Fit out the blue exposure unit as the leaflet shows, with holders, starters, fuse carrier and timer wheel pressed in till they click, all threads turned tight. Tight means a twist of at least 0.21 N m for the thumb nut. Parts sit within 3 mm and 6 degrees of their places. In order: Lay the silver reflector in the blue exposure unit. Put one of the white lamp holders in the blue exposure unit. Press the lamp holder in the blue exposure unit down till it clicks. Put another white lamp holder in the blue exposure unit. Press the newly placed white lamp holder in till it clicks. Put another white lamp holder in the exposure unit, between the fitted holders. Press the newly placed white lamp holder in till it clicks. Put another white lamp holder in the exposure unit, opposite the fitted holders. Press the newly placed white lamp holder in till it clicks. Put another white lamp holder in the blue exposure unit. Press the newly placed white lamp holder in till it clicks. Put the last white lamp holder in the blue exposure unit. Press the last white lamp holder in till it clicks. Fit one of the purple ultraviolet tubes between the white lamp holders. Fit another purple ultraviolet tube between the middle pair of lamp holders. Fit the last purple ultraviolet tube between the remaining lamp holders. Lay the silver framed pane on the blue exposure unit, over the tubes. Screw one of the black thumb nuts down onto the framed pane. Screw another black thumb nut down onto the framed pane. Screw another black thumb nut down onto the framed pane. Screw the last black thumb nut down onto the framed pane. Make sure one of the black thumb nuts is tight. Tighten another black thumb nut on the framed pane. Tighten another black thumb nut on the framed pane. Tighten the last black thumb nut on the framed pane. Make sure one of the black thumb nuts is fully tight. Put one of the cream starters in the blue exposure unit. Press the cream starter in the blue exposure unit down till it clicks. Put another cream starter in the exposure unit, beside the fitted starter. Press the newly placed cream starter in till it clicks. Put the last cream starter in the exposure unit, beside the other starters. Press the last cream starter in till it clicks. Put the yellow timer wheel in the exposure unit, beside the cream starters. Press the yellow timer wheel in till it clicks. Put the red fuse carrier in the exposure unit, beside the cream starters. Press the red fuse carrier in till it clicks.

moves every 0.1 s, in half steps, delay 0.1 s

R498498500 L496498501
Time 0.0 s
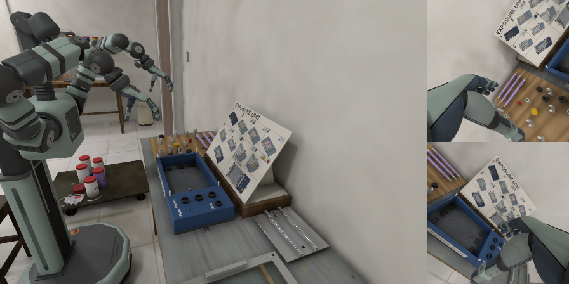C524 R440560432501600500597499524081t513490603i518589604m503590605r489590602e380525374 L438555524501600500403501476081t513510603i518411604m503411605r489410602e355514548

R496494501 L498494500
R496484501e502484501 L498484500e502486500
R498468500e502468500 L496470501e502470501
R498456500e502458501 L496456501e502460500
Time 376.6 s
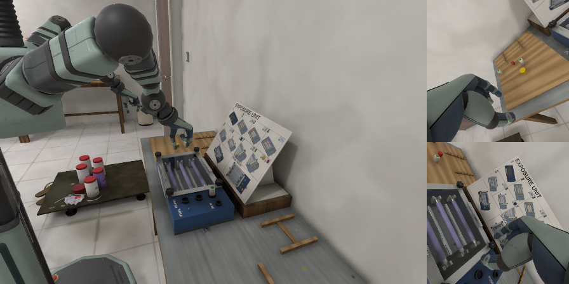C524 R476582422501600501580499559023t513515605i513564606m506537563r492534555e462498351 L403582522501600501420501440023t513485605i513436605m505463562r492466555e329490523

B501500425
B500500423
B500500420
B500500419
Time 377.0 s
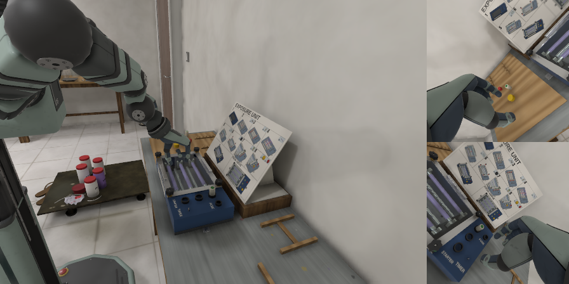C524 R476582393501600501592499539023t513515605i513564606m506537563r492534555e447498327 L429583507501600501408501460023t513485605i513436605m505463562r492466555e356490525

B500500420
B500500423
B501500425
B501500428
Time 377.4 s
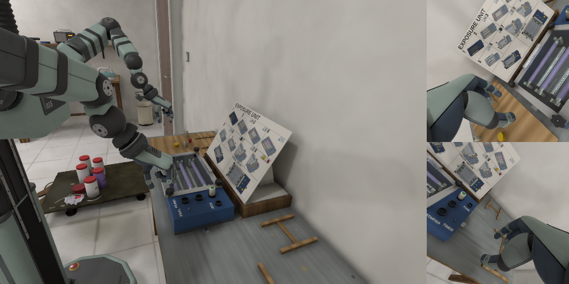C524 R469582362501600501599499516023t513515605i513564606m506537563r492534555e424498306 L451582485501600501401501484023t513485605i513436605m505463562r492466555e385490520

B500500432
B500500439
B500501444
B500501450
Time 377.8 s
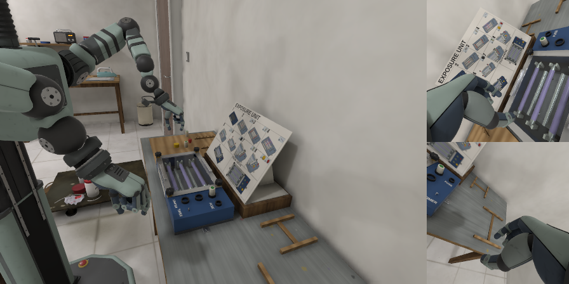C524 R458582339501600500600499495023t513515605i513564606m506537563r492534555e402498293 L465582463501600500400501504023t513485605i513436605m505463562r492466555e409490510

B500500458
B500500467
B500500476
B500500485
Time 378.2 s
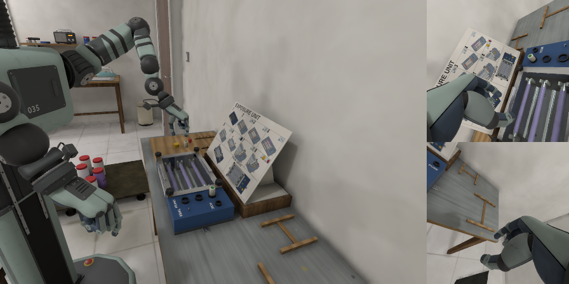C524 R450582327501600500599499483023t513515605i513564606m506537563r492534555e387498287 L471582449501600500401501516023t513485605i513436605m505463562r492466555e422490502

B500500494
hold
hold
L496516544497496505500t500497500i500501500
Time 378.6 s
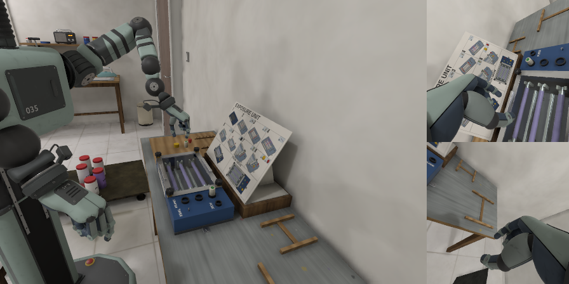C524 R448582325501600500598499481023t513515605i513564606m506537563r492534555e383498287 L472582446501600500402501518023t513485605i513436605m505463562r492466555e425490500

L495532583496494509500t500492499i500506499m500500499
L492532582494494510500t500498500i500501500m501500500
L492526563496494509500i500501500m500500501
L494522553498496509500m500500501
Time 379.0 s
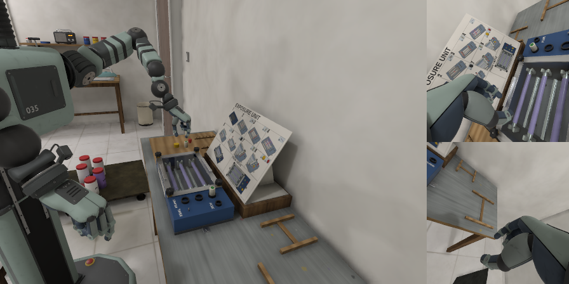C524 R448581326501600500598499482023t513515605i513564606m506537563r492534555e383498286 L471589461495600497401495514017t513481605i513439605m506463562r492466555e416499513

L496522552498496509500
L496528571496494509500e452556540
L494536590496492511500e444574542
L490538591498492511500e457552526
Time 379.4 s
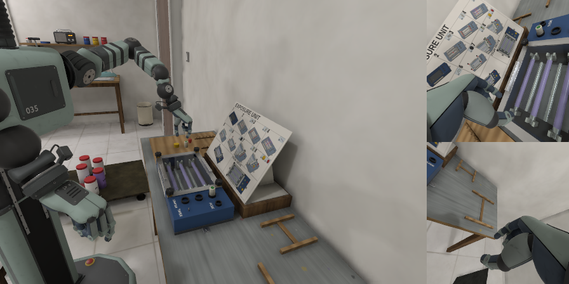C524 R448582325501600500598499481023t513515605i513564606m506537563r492534555e384498287 L470595476487599494401488510019t513483605i513439605m505464563r492466555e407509521

L489536585498492509500e481488505
L489534585499492504500e498446490
L489538593502492501500e507448486
L488540597503492497500e513466487
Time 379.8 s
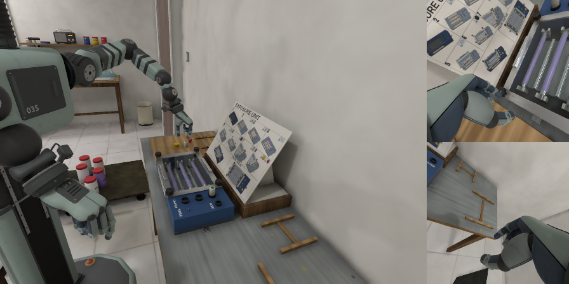C524 R448582326501600500598499481023t513515605i513564606m506537563r492534555e384498287 L468604495482598492402482505019t513483605i513439605m505464563r492466555e401510524

L486542600505492495500e518478488
L488542599506492490500e519496492
L488542599507492488500e519512495
L488540597507492486500e515524501
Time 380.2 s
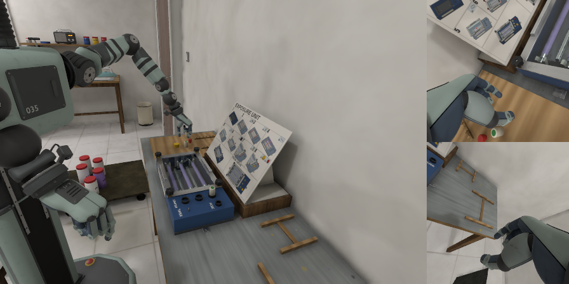C524 R448582326501600500598499481023t513515605i513564606m506537563r492534555e384498287 L466613518487599495401487498019t513483605i513439605m505464563r492466555e404505521

L488542597509490484500e499546513
L488544589509490484500e480562521
L487546577507492486500e470572523
L490536554504496491500
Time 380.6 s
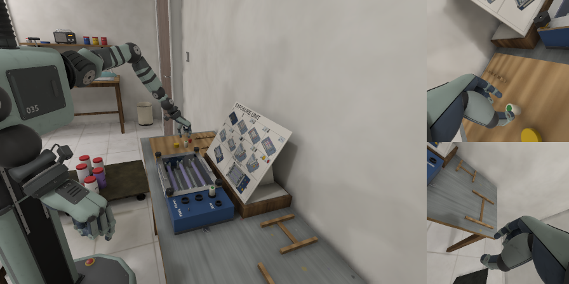C524 R448582326501600500598499481023t513515605i513564606m506537563r492534555e384498287 L464623539498600500400498491019t513483605i513439605m505464563r492466555e404514523

L495516524
hold
hold
hold
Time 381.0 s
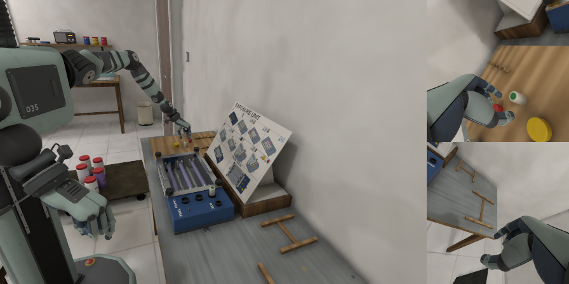C524 R448582326501600500598499481023t513515605i513564606m506537563r492534555e384498287 L463627544500600501401501490019t513483605i513439605m505464563r492466555e401522525

hold
hold
L499498496
L501496494
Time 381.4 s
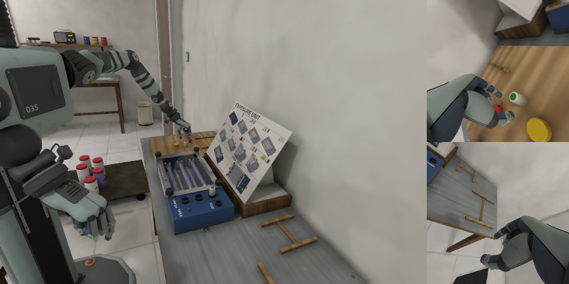C524 R448582326501600500598499481023t513515605i513564606m506537563r492534555e384498287 L463627544500600501401501490019t513483605i513439605m505464563r492466555e401522525

hold
hold
L498498499
hold
L502506489
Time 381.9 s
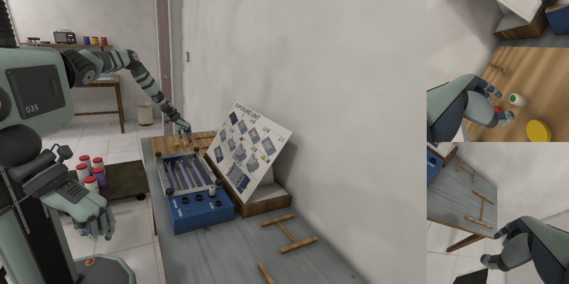C524 R448582326501600500598499481023t513515605i513564606m506537563r492534555e384498287 L464627543500600501401501490019t513483605i513439605m505464563r492466555e401522525

L507514478
L508522480
L504526489
L499520496
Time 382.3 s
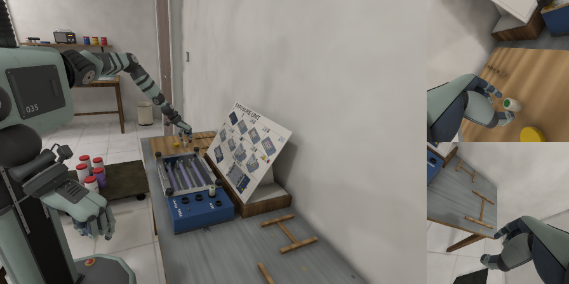C524 R448582326501600500598499481023t513515605i513564606m506537563r492534555e384498287 L465630540500600501401500490019t513483605i513439605m505464563r492466555e398527526

hold
hold
hold
L498498499t500498500
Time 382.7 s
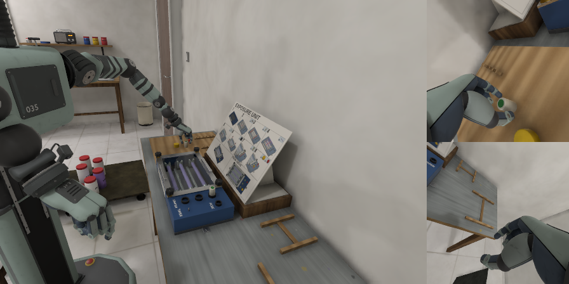C524 R448581326501600500598499481023t513515605i513564606m506537563r492534555e384498287 L465633540500600501401500490019t513483605i513439605m505464563r492466555e396531527

L496500499t500494500i500504500
L496500499t500494500
Lt500494500i500505500
Lt500495500i500505500
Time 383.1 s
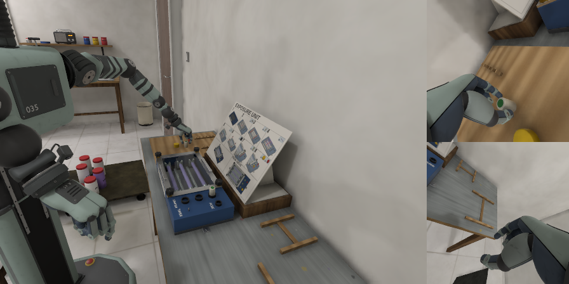C524 R448582326501600500598499481023t513515605i513564606m506537563r492534555e384498287 L465634540500600501401500490014t513479605i513441605m505464563r492466555e395532527

Lt500495500i500505500
Lt500495500i500505500
Lt500496499i500503499m500500499
Lt501491496i501508497m500500498r500500498
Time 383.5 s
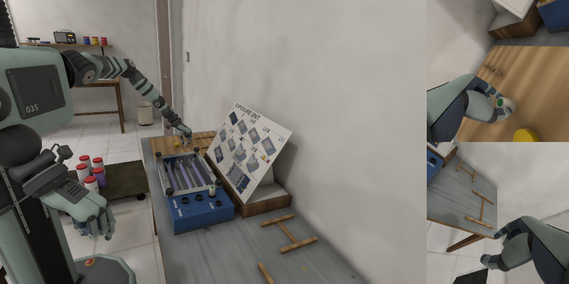C524 R448582326501600500598499481023t513515605i513564606m506537563r492534555e384498287 L465633540500600501401500490008t513475605i513445606m505464563r492466555e395532527

Lt501485494i502513495m500500497
L498492499i502514496r500500497
L498482499m500500497
L498466499t501487496m500500497r500500498
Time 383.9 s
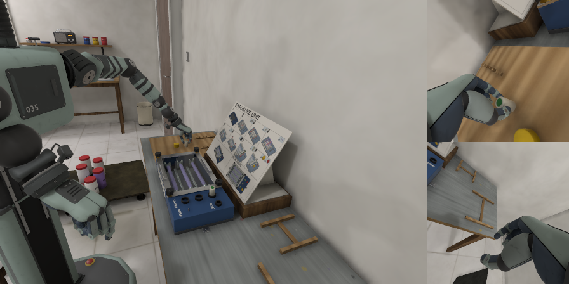C524 R448582326501600500598499481023t513515605i513564606m506537563r492534555e384498287 L465633540500600501401500490006t513473604i513445605m505463560r492466553e396531527

L497456497r500500498
L496468499
L498486499m500500497r500500498
hold
